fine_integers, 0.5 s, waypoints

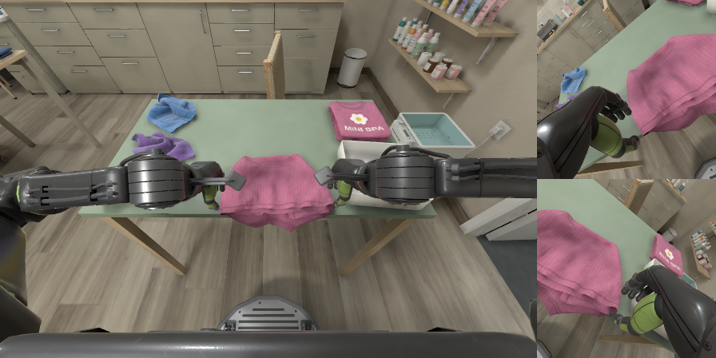R 377 -164 105, 0 5 -100, 100 -2 0, 36, tips 14 21 124, 21 72 126, 4 73 126, -13 73 121, -28 75 110. L 369 123 105, 0 -6 -100, -100 1 0, 37, tips 15 -21 124, 21 -73 126, 4 -73 125, -12 -74 122, -28 -75 109. Base. Head 0 52. Camera 97 0 521, 62 0 -79, 0 -100 0
37671,-16396,10529,-22178,-21745,-563,3630,1442,2122,12446,2110,7243,12570,385,7261,12555,-1282,7335,12127,-2781,7549,10950,36918,12283,10473,21748,-22060,589,3745,1474,-2064,12410,2131,-7309,12553,418,-7309,12518,-1249,-7383,12177,-2790,-7507,10909,0,0,0,-15,9062

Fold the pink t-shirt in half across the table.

40486,-16785,7746,-20765,-23790,211,3651,1459,2137,12448,2105,7203,12567,389,7221,12550,-1282,7235,12127,-2781,7449,10950,39772,11619,7250,21922,-22250,116,3612,1474,-2164,12410,2131,-7209,12553,421,-7270,12513,-1249,-7284,12177,-2783,-7486,10908,12,2,0,-19,9062
